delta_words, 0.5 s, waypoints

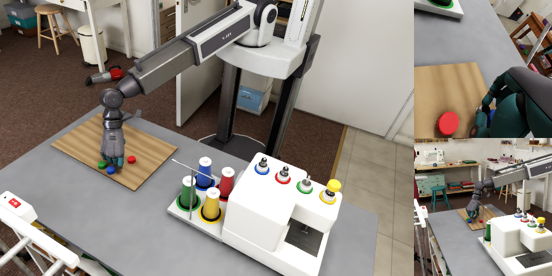R -259 761 729, -2 99 13, 12 13 -98, 0, tips 18 34 104, 19 60 105, 7 33 76, -8 29 69, -17 31 61. Base. Camera 798, 4 65 76, 100 -6 0

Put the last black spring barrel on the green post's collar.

R right 46 up 49 near 21 cw 1t500502498i501495497m500500498r500500496l501500499 B500500500
